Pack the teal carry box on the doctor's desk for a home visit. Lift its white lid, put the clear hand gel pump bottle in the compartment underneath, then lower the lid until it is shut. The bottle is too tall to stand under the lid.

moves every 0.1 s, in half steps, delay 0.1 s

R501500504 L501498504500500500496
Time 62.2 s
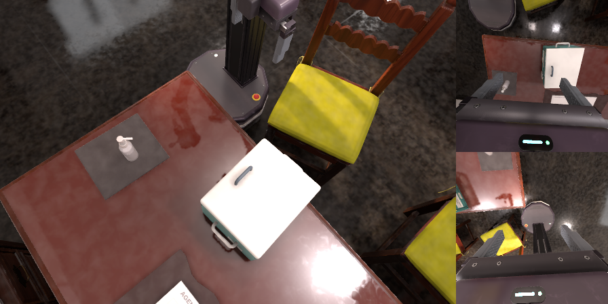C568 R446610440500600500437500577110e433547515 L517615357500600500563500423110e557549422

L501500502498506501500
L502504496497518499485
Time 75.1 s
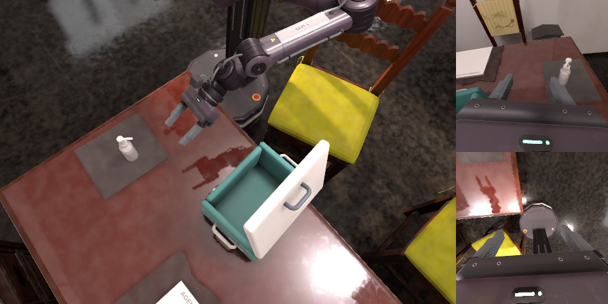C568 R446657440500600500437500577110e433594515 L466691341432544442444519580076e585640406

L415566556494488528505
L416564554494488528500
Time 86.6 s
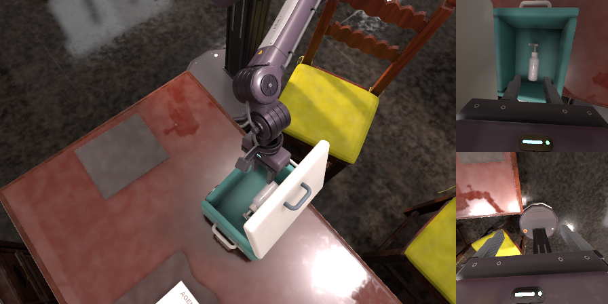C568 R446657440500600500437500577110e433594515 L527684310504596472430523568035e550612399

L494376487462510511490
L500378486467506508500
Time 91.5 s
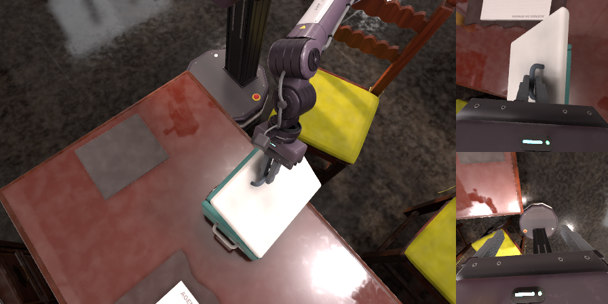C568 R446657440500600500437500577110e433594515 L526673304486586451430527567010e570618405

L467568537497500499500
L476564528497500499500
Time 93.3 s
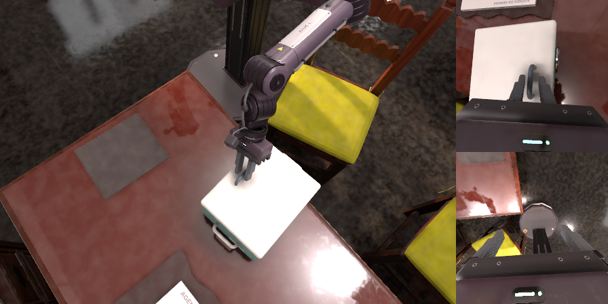C568 R446657440500600500437500577110e433594515 L516699313489585448431531565026e575628403

L508446531
L509426542500500500540
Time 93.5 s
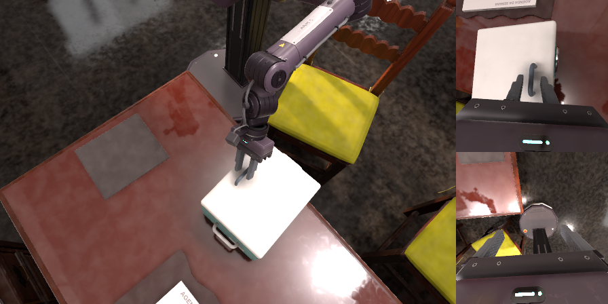C568 R446657440500600500437500577110e433594515 L516697314489585448431531565032e576627404

L510412548
L511408550
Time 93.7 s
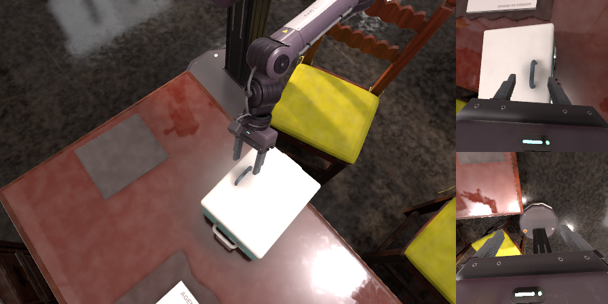C568 R446657440500600500437500577110e433594515 L517688319489585448431531565068e578623408

L511414546
L508428538
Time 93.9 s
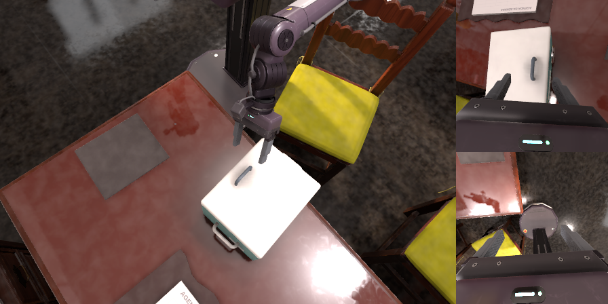C568 R446657440500600500437500577110e433594515 L519678324488584448431531565080e579620413

L506452527
L504472517
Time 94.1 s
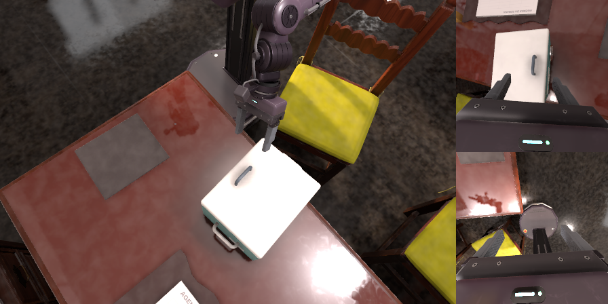C568 R446657440500600500437500577110e433594515 L520670328489585448431531565080e580617417

L501486509
hold
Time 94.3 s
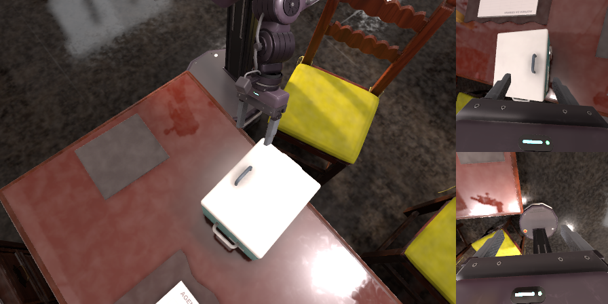C568 R446657440500600500437500577110e433594515 L520666330489585448431531565080e580616418

hold
hold
hold
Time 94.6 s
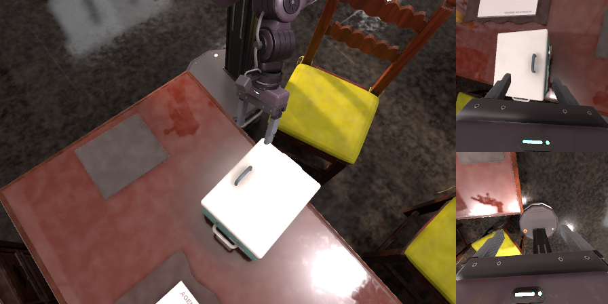C568 R446657440500600500437500577110e433594515 L520666330489585448431531566080e580615418

L501498502
hold
hold
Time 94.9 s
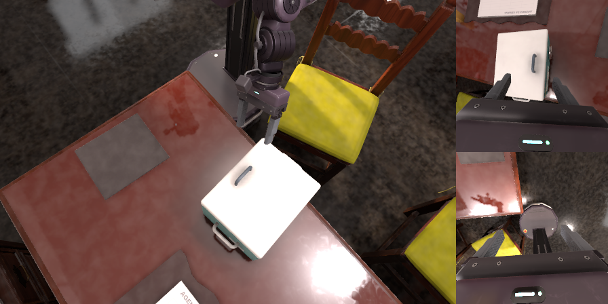C568 R446657440500600500437500577110e433594515 L520666330489585448431531565080e580615418

L499498503
hold
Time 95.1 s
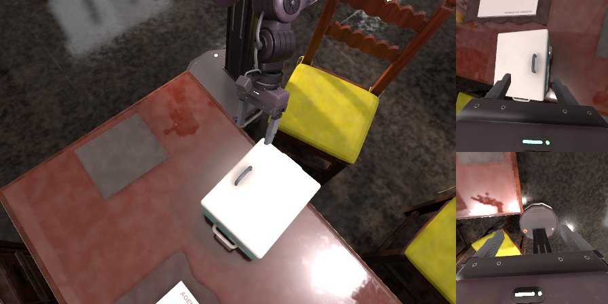C568 R446657440500600500437500577110e433594515 L520666330489585448431531566080e580615418

hold
hold
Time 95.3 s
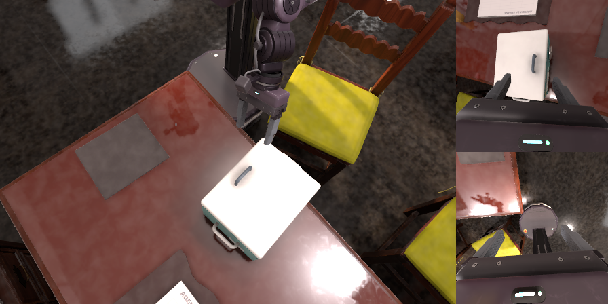C568 R446657440500600500437500577110e433594515 L520666330489585448431531565080e580615418

hold
hold
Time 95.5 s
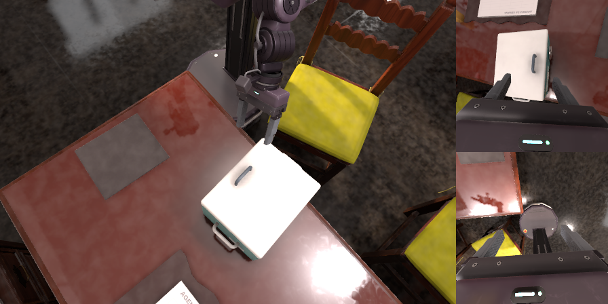C568 R446657440500600500437500577110e433594515 L520666330489585448431531565080e580615418

hold
hold
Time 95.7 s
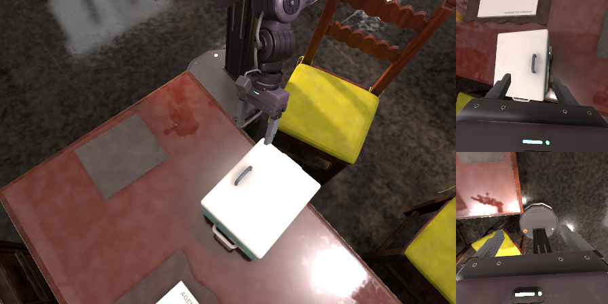C568 R446657440500600500437500577110e433594515 L520666330489585448431531565080e580615418

done
